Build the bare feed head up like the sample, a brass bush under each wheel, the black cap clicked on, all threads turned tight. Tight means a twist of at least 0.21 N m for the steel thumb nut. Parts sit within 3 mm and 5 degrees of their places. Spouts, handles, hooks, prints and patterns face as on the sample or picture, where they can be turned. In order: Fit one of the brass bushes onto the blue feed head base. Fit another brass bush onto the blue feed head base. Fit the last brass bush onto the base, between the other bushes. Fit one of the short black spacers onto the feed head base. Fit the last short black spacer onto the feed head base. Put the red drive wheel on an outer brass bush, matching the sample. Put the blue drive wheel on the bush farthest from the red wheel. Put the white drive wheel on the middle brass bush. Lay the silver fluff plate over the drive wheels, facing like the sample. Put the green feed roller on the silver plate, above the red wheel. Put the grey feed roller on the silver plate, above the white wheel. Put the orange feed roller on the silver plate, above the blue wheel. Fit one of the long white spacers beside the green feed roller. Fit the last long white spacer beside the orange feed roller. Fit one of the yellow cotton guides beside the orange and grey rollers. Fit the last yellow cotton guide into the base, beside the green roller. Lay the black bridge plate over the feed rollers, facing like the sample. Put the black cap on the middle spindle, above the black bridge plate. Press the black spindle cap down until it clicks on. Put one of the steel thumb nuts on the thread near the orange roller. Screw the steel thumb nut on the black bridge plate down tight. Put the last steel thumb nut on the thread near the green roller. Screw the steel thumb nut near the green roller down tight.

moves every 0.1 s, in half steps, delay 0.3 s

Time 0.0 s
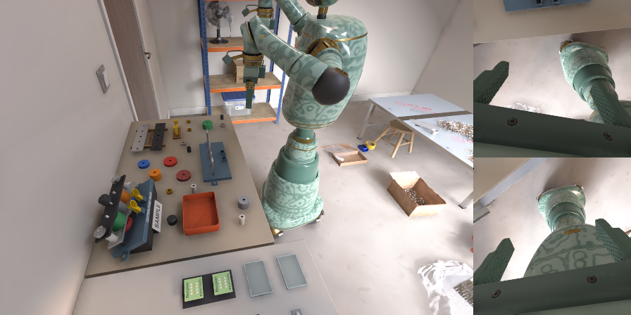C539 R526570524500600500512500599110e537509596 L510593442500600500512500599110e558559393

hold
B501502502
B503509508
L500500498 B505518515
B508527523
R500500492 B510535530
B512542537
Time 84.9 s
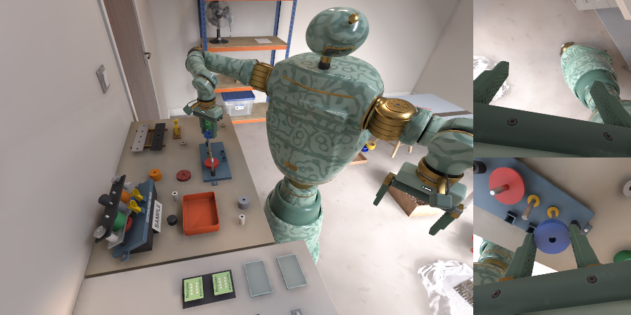C539 R470632443500600500416499555044e454577514 L599615332501600500426501568110e667582342

R500518502498500500500
R500524502
R500538500
R502550500
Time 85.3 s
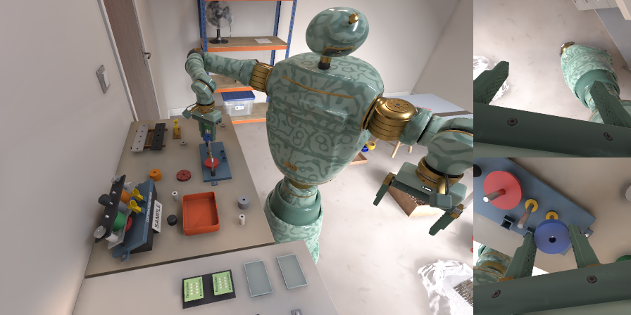C539 R469636443500600500417500555044e454579514 L599615332501600500426501568110e667582342

R502554502e497510493
R502550502
R502536502
R502522502
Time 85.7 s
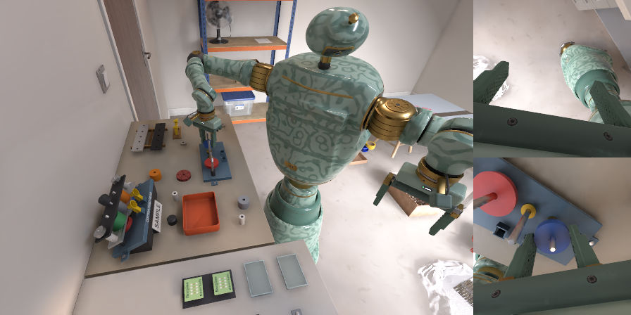C539 R469646443500600500417500555044e453581513 L599616332501600500426501568110e667582342

R502510500
hold
hold
R502504502500500498510
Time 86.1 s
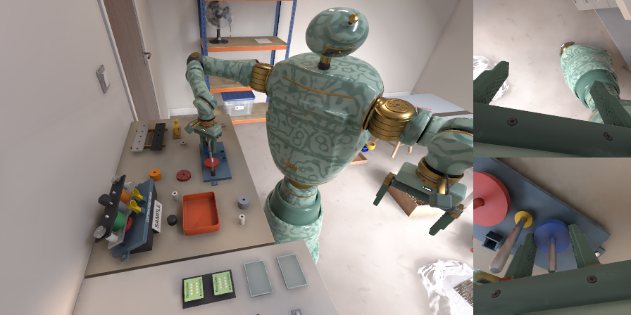C539 R469651443500600500417500555044e453583512 L599615332500600500426501568110e667582342

hold
hold
hold
R502494500
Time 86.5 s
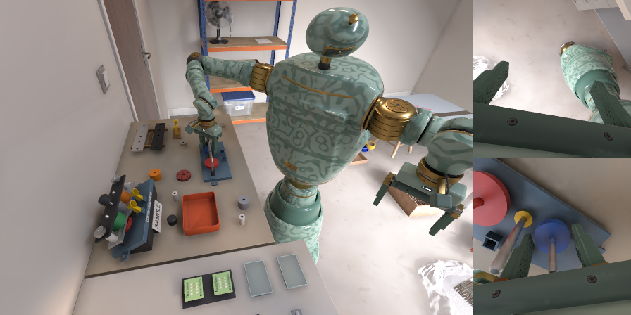C539 R469652443500600500416500555054e453583512 L599616332501600500426501568110e667582342

R500474500
R500452500
R500430498
R498416498500498502507
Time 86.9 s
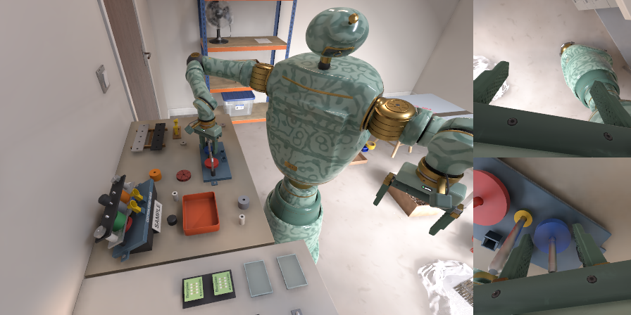C539 R469650443500600500416500555054e453582513 L599615332501600500426501568110e667582342

R488406491498490502500
R473408482495480503509
R449438462495474503500
R427472448495472503506
